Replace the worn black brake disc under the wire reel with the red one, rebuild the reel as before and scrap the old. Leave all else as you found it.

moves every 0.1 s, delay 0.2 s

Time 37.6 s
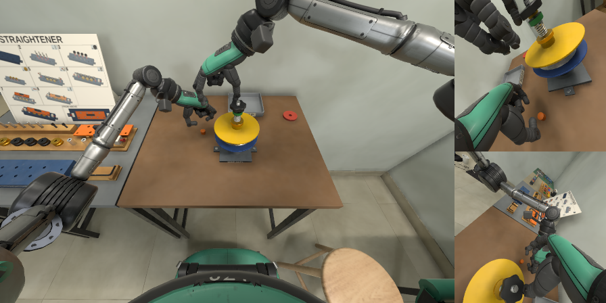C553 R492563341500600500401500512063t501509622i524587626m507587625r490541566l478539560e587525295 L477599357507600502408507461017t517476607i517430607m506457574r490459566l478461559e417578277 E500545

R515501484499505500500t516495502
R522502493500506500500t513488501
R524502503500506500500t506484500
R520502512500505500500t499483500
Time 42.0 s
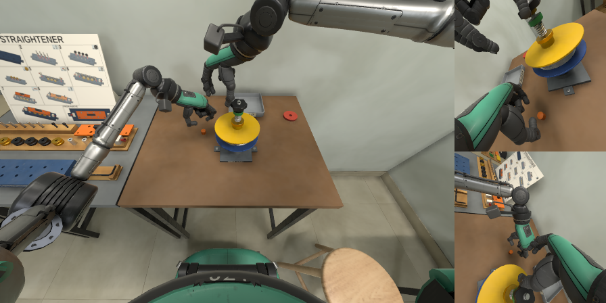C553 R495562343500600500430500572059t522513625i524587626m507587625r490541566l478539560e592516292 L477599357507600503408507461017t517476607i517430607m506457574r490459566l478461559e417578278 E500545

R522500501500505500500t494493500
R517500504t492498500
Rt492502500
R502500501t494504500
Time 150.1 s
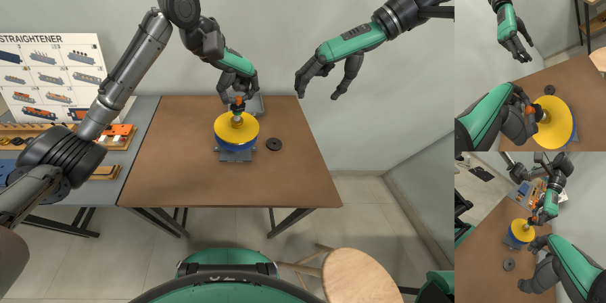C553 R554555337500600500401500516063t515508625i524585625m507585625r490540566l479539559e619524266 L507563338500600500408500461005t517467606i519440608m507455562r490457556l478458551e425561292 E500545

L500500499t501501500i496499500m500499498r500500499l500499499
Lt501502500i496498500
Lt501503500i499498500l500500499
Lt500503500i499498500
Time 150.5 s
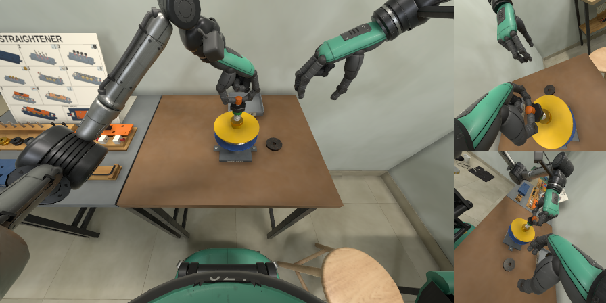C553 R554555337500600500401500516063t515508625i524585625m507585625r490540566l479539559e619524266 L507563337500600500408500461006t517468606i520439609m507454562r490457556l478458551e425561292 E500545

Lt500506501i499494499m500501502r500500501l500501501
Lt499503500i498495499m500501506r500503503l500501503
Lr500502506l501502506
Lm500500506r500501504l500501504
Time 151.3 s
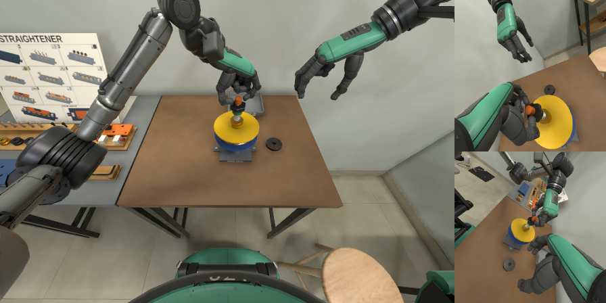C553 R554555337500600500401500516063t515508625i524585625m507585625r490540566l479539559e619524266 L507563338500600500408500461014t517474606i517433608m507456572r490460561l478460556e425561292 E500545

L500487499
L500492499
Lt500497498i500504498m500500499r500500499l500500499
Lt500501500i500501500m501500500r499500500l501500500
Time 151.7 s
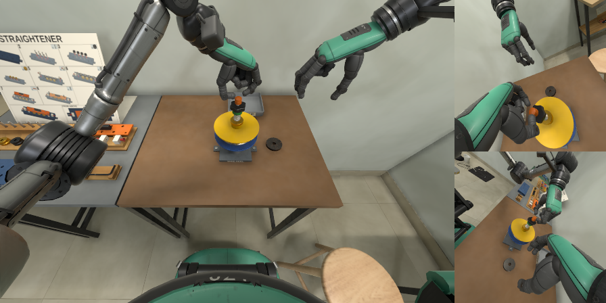C553 R554555337500600500401500516063t515508625i524585625m507585625r490540566l479539559e619524266 L507558337500600500408500461007t518469606i518437608m506457574r490459566l479461559e426559294 E500545

Lt500500499i500503499
Lt501490496i502510496m500500498r500500498l500500499
Lt500496501i500504501m500499500r501500500l500500501
Lt500498502i500502502r500500501l500500501
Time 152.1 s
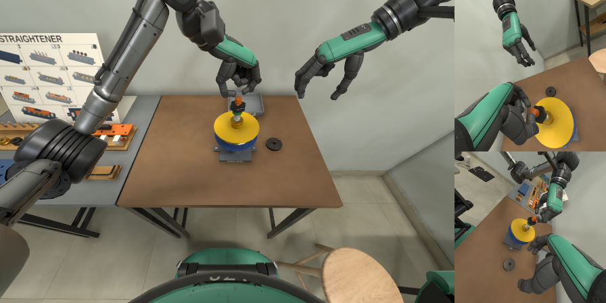C553 R554555337500600500401500516063t515508625i524585625m507585625r490540566l479539559e619524266 L507558337500600500408500461004t518468605i518440607m507457574r490460566l479461559e426559294 E500545

Lt499501503i499502503l500500501
Lt499499501i500504501
Lt500497500i501505500
Lt500495499
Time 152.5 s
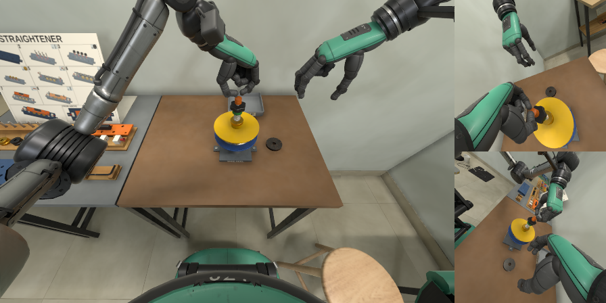C553 R554555337500600500401500516063t515508625i524585625m507585625r490540566l479539559e619524266 L507558337500600500408500461000t518463607i519445608m507456574r490460566l479461560e426559294 E500545

L500500500
L500503500i500502499
L500506500i500503498m500500498r500500498l501499498
L500509500m500500497r500500497l501500497
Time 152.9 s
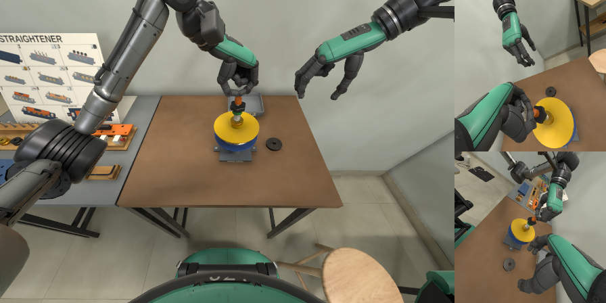C553 R554555337500600500401500516063t515508625i524585625m507585625r490540566l479539559e619524266 L507558337500600500408500461000t517460607i519448609m507456574r490460566l478461560e426559294 E500545

L500509500t501498498m500500497r500500497l501500497
L499511500t501494496i501507496m500500497r500500497l500500498
L499514500t503484490i504515490l500499498
L499516500t505475482i506522482m500500497r500500497l500499498
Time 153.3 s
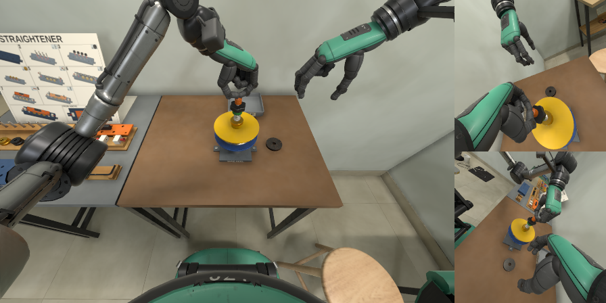C553 R554555337500600500401500516063t515508625i524585625m507585625r490540566l479539559e619524266 L507560337501600501408501461000t517460605i519449607m507456571r490460563l479461557e426560293 E500545

L499517500t505474481i506523481m500500497l501499498
Lm500500497r500499497l500499498
L499517501m500500497r500499497l500499498
Lm500500497l500500498
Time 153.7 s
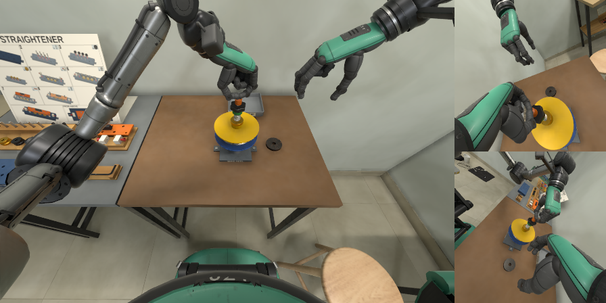C553 R554555337500600500401500516063t515508625i524585625m507585625r490540566l479539559e619524267 L507561338501600501408502461000t517459604i520449605m507456567r490460560l479460554e426561293 E500545

Lr500499498l500499498
L499516501t504476483i505522483m500499498
L499511501t504479487i504519487r500499498l500499498
L499505501t503483490i503516490m500499498
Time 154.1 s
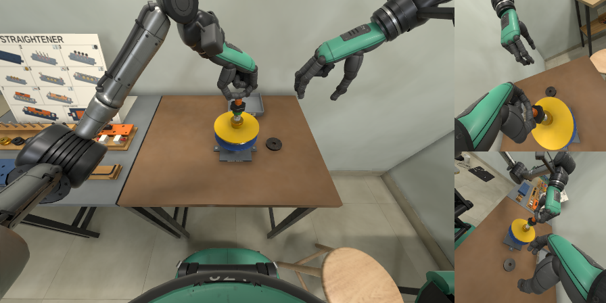C553 R554555337500600500401500516063t515508625i524585625m507585625r490540566l479539559e619524267 L507560338501600501408502461000t517459604i520449605m507455564r490458557l478458552e426561293 E500545

L499499501t502487493i502513493r500499499
L500494500t502489494i502511494
L500493499t501495497i500504497m500501503r500500501l500501501
L500495499t501505500i499491500m499501506r500502506l501502505
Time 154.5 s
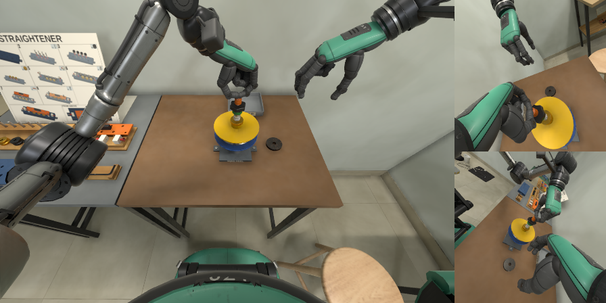C553 R554555337500600500401500516063t515508625i524585625m507585625r490540566l479539559e619524266 L507559337500600500408500461000t517460606i520450607m507454562r490457555l478458550e426559293 E500545

Lt500513502i498483501m499502510r500502509l501503507
Lt500514501i498484501m500501506
Lt499510501m500500503r500500504
Lm500500504r500500502l500500502
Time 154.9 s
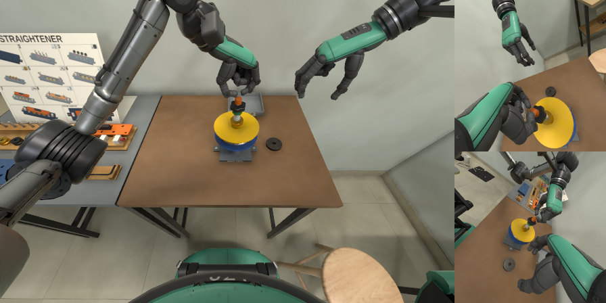C553 R554554337500600500401500516063t515508625i524585625m507585625r490540566l479539559e619524266 L507558337500600500408500461009t518470607i518435607m506457571r490460564l479461557e426559294 E500545

hold
L500501499m500500502l500500502
L500505500
L499510500
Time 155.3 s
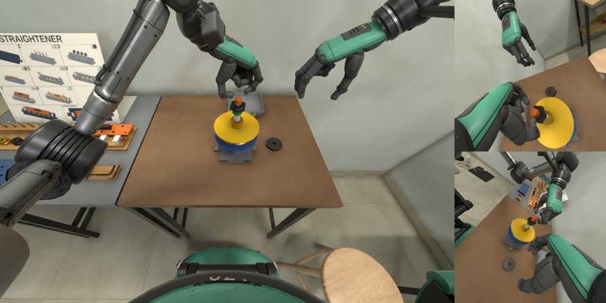C553 R554555337500600500401500516063t515508625i524585625m507585625r490540566l479539559e619524266 L507558337500600500408500461015t517474607i517432607m506457574r490460566l478461559e426559294 E500545

L499512500
L500512500
L500507500
hold
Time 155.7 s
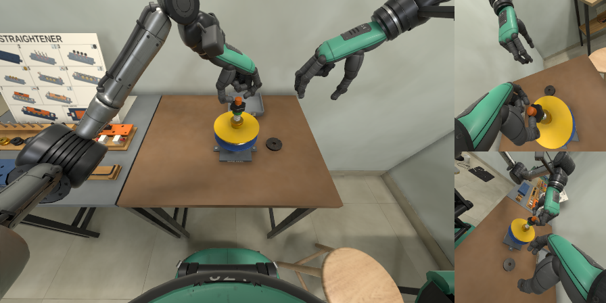C553 R554555337500600500401500516063t515508625i524585625m507585625r490540566l479539559e619524266 L507563337500600500408500461015t517474607i517432607m506457574r490460566l478461560e425561292 E500545

hold
Lt500497500i500502501
Lt500495500i500504501
Li501505500
Li501506500
Lt501498500i501506500
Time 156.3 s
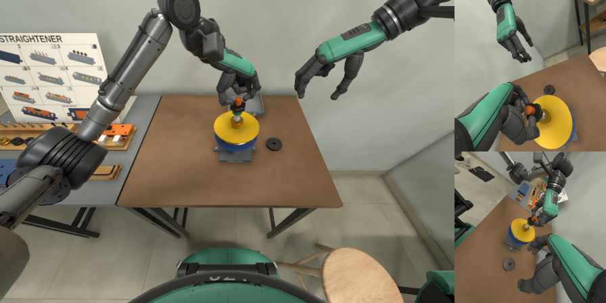C553 R554555337500600500401500516063t515508625i524585625m507585625r490540566l479539559e619524266 L507563337500600500408500461010t517471607i517435608m506457574r490460566l478461560e425562292 E500545

Li500505500
Lt500501499i500501499
Lt500500498i500503498m500500499l500500499
Lt500497498i501505497m500500497r500500497l501500497
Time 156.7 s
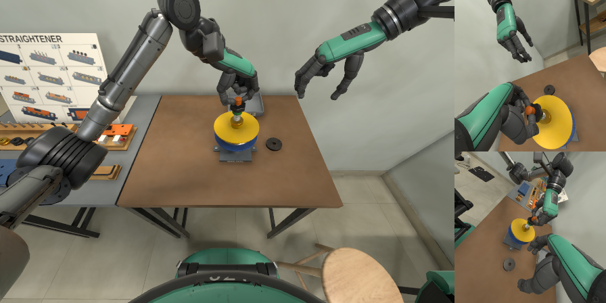C553 R554555337500600500401500516063t515508625i524585625m507585625r490540566l479539559e619524266 L507563337500600500408500461007t517470606i518439608m506457574r490460566l478461559e425561292 E500545

Lt500495498i501506497
Lm500500497r500500497l501499497
Lt501495498i502507497m500500497r500500497l501499497
L500498499m500500497
Li501508497m500500497r500500497l500500498
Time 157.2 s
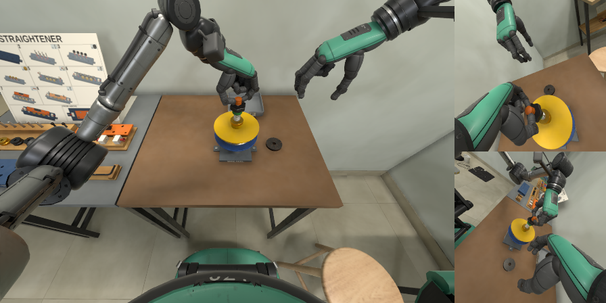C553 R554555337500600500401500516063t515508625i524585625m507585625r490540566l479539559e619524266 L507563337500600500408500461005t518468606i518440608m506457570r491460562l479460555e425562292 E500545

Lm500500497r499500497l500500498
hold
Lm500500497r500499498l500499498
hold
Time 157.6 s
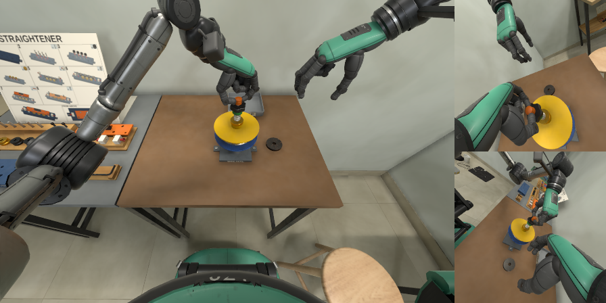C553 R554555337500600500401500516063t515508625i524585625m507585625r490540566l479539559e619524266 L507563337500600500408500461004t518468606i518440609m506456566r490460558l479460553e425561292 E500545

Rt500498500i499503500m499495498
Rt501492501i497510501m498481490 Lm500499499r499499499l500499499
Rt501485500i494516500m499463470
Rt500484498i493515498m501467456
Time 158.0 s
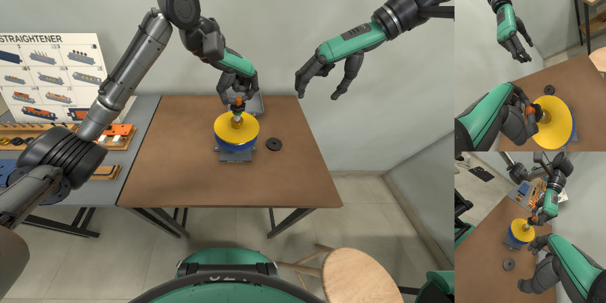C553 R554555337500600500401500516064t515505625i522590626m505577622r490540566l479539559e619524266 L507563337500600500408500461005t518468606i518440609m506456564r490459557l479459551e425561292 E500545

Rt500489498m502482463 Lm500499499r500499499
hold
Rm500499494
hold
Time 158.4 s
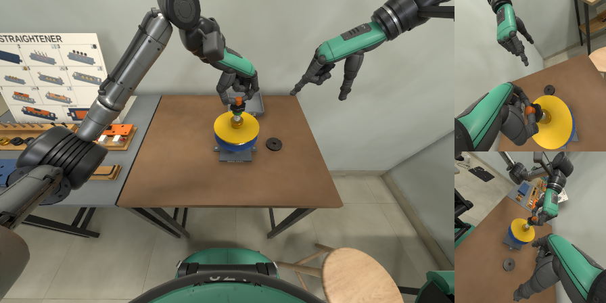C553 R554555337500600500401500516071t515488623i516605624m506544576r490540566l479539559e619524266 L507563337500600500408500461005t518468606i518440609m506455563r490458556l478458551e425561292 E500545

R500500500t500506501i500497501 Lt500497498i501506497
R499504500499503500500t500512501i500492501 Lt500499499i500502499
R497509501497507501500t500515501i500488501 Lt500501500i500499500
R494518503495514503500t500512500i500488500e502503497 L500499500t500502500i500499500
R492526505494520505500t500505500i500495500e503503495 Lt500502500i500498500
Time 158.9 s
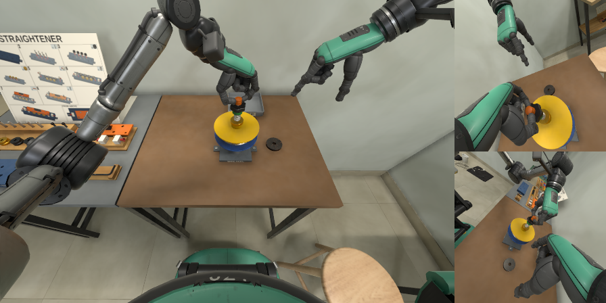C553 R554556337499600498402499520055t515500624i516596626m506543575r490540566l479539559e619524266 L507563337500600500408500461006t518468607i518439609m506455562r490457556l478458551e425561292 E500545

R489536507492527507500t500504500i500495500 Lt500503500i500498500
R486544508489533509500t500506500i500496500m500500499 Lt500506501i499494499m500501502r500501502l500501501
R485550508488537509500t500510500i500492500m500500497r500501498l500500498 Lt499506500i499493499m500501505r500503503
R484549508488537509500t500501500i500498500m500500499r500501500l500500501 L500499500t499503499m500500506r500502506l501502505
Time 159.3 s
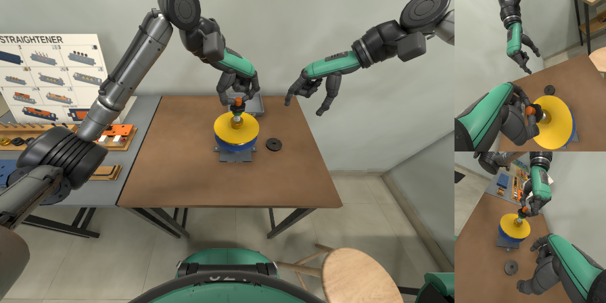C553 R549571340488599488416496554043t515508624i516587625m506543574r490540566l479539559e621527264 L507563337500600500408500461012t518473607i518435609m506455563r490458556l478459551e425561292 E500545

R486545507490533508500t500496500i500501500m500500501r500500501l500500501 L500493500m500500506l501501504
R488540506492527507500 L499487499m500500506r500500503
R493537503495518505500e498505504 L495482499m500501505r500500502l500500502
R496535501497510502500 L489483500500501500500r500500502
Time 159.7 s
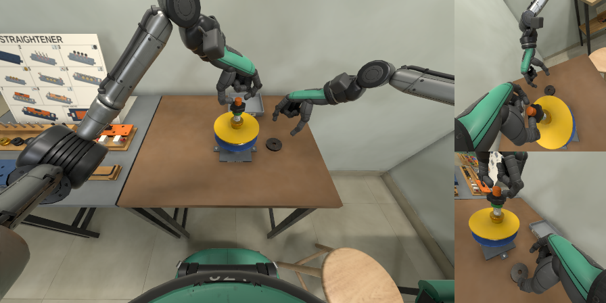C553 R543589343470594483449499586042t515508624i516586625m506543574r490540566l479539560e621532264 L507561337500600500408500461018t517476606i517430608m506456571r490460562l479460555e426560293 E500545

R499527501 L478488500500503500500r500500502l500500502
R499519500500501500500 L467494500500504500500r500500502l500500502
R500510500 L456498499499506500500r500500502
L447498499499507500500l500500501
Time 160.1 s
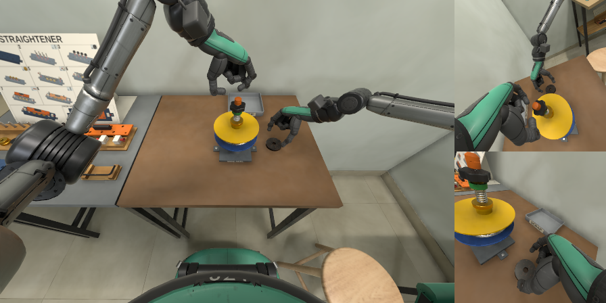C553 R541600343466593483457501590043t515507624i516586625m506543574r490540566l479539560e619533266 L498556337500600501407500464017t517476606i517430608m506456574r490460565l478460558e421558292 E500545

L443498499500508500500l501500501
L442498499500507500500
L445499499499507501500
L450499499499507501500
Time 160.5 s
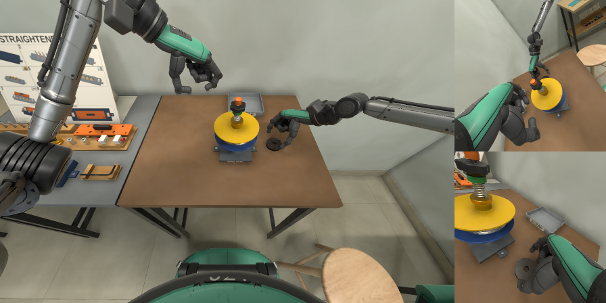C553 R542601343466593483457500590043t515507624i516586625m506543574r490540566l479539560e620534266 L476555337500600501403501474017t517476606i517430608m506456574r490460566l479461559e409560285 E500545

L463498499500505500500
L476499500500503500500
L489499500
hold
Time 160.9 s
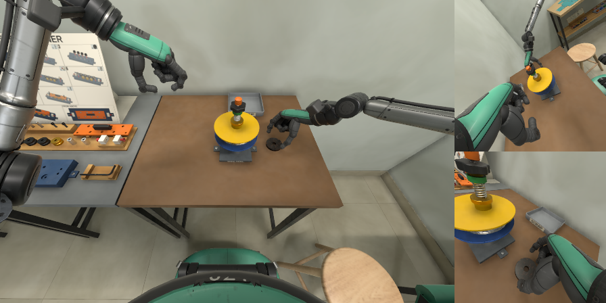C553 R542601343466593483457500590043t515507624i516586625m506543574r490540566l479539560e620534266 L461555336500600501402501481017t517476606i517430608m506456574r490460566l479461559e402559280 E500545

hold
hold
R500504499
R500509499
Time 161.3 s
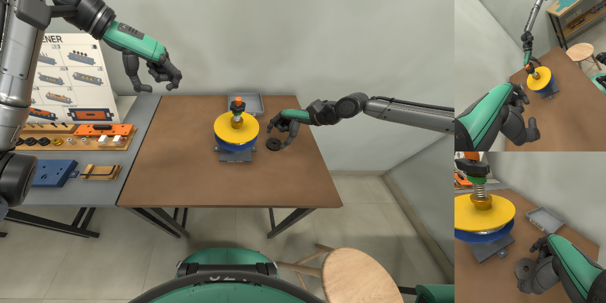C553 R542601343466593483457500590043t515507624i516586625m506543574r490540566l479539560e620534266 L460555336500600500402500481017t517476606i517430608m506456574r490460566l479461559e401559280 E500545

R501514500
R501515500
R501514500
R501510500
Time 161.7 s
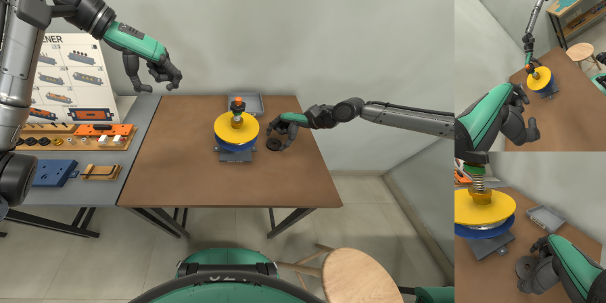C553 R542606343466593483457501590043t515507624i516586625m506543574r490540566l479539560e619535267 L460555336500600500402500481017t517476606i517430608m506456574r490460566l479461559e401559280 E500545

R500505500
R500503499i499501500
hold
Rt499503500i499497500
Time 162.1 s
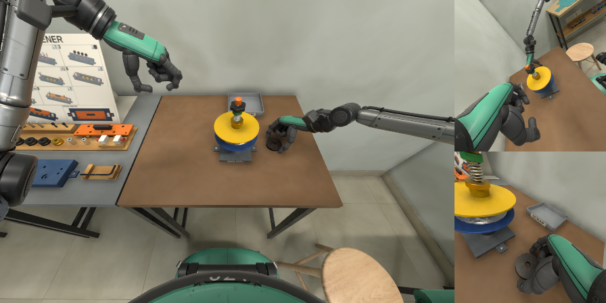C553 R542608344466593484457500590043t515507624i516586625m506543574r490540566l479539560e619536267 L460555336500600500402500481017t517476606i517430608m506456574r490460566l479461559e401559281 E500545

Rt499505500i499495500
hold
Ri500495500
Rt500504500i500495500
Rt500504500i500495500
Rt499504500
Rt499504500i500495500
Rt499504500
Rt499504500i499495500
Rt499504500
Rt499504500i499495500
Rt499500500i500495500
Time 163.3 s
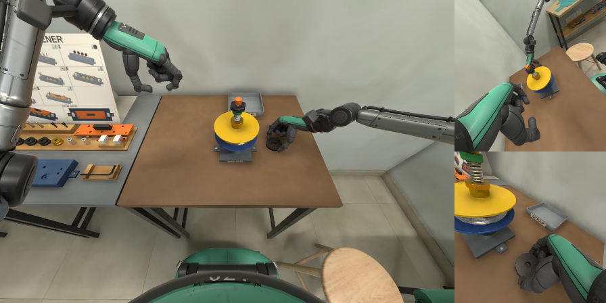C553 R542608344466593484457500590034t516513625i515579626m506543574r490540566l479539560e619536267 L460555336500600500402500481017t517476606i517430608m506456574r490460566l479461559e401559280 E500545

Rt499503500i500497500r500500499
Rt500506499i501494499m500500497r500500497l500500498
hold
Rm500500497r500500497l501500497
Ri500494500m500500497r500500497
Rm500500497r500500497l501501498
hold
